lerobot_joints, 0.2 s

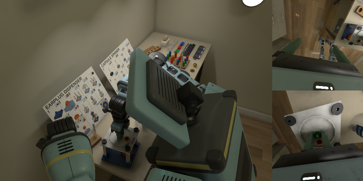R joints 132 24 -104 112 -80 78 79, 426 -65 147, 0 -1 -100, 10 -99 1, 27. L joints 11 135 35 113 135 -84 41, 398 291 356, 0 -1 -100, 0 -100 1, 110. Torso joints 409. Base. Camera 41 583 1048, 33 -70 -63, -91 -43 1
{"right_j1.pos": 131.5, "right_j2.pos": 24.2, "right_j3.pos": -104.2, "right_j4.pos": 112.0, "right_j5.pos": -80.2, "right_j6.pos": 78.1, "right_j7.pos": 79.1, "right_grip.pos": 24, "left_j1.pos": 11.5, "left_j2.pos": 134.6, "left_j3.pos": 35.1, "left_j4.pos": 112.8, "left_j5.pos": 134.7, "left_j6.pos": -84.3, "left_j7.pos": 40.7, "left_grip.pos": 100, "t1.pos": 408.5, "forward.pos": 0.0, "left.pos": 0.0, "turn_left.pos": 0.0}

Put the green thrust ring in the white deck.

{"right_j1.pos": 131.0, "right_j2.pos": 24.1, "right_j3.pos": -104.5, "right_j4.pos": 112.0, "right_j5.pos": -80.8, "right_j6.pos": 77.7, "right_j7.pos": 79.2, "right_grip.pos": 16, "left_j1.pos": 11.5, "left_j2.pos": 134.6, "left_j3.pos": 35.1, "left_j4.pos": 112.8, "left_j5.pos": 134.7, "left_j6.pos": -84.3, "left_j7.pos": 40.7, "left_grip.pos": 100, "t1.pos": 408.5, "forward.pos": 0.1, "left.pos": 0.2, "turn_left.pos": 0.0}
